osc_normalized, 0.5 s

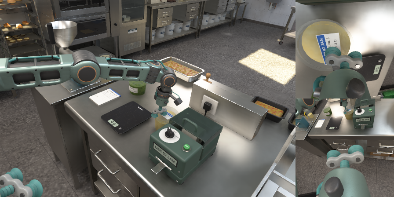R 405 -25 343, 32 79 -51, 91 -41 -6, 40. L 670 507 87, -12 -6 -99, -89 -44 13, 40. Camera 615 -240 685, 0 83 -56, 100 3 4

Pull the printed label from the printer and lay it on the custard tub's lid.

[0.000, 0.000, 0.000, 0.000, 0.000, 0.000, -1.00, -0.067, -0.034, 0.262, 0.104, -0.217, 0.000, -1.00]
